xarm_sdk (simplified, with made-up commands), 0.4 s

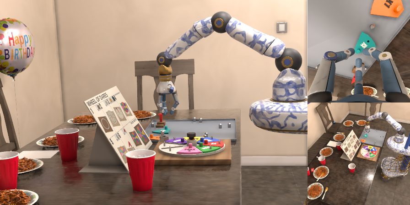R 613 -131 865, -1 1 -100, 100 -10 -1, 24, tips 0 -20 146, 17 10 146, -17 10 146. Base. Camera 304 2194 1292, 16 -97 -16, -99 -15 -5
arm.set_servo_cartesian([613.0, -131.3, 864.5, -179.5, -0.4, 84.3])
arm.set_gripper_position(142)
arm.move_thumb(0.0, -19.9, 146.1)
arm.move_index(16.9, 10.1, 146.4)
arm.move_middle(-17.2, 10.2, 146.3)
base.move(0.0, 0.0, 0.0)

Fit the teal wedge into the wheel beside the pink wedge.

arm.set_servo_cartesian([624.0, -162.1, 814.6, -180.2, -0.3, 83.3])
arm.set_gripper_position(143)
arm.move_thumb(0.0, -20.0, 146.1)
arm.move_index(17.0, 10.2, 146.4)
arm.move_middle(-16.5, 9.6, 146.4)
base.move(0.2, 0.0, 0.0)
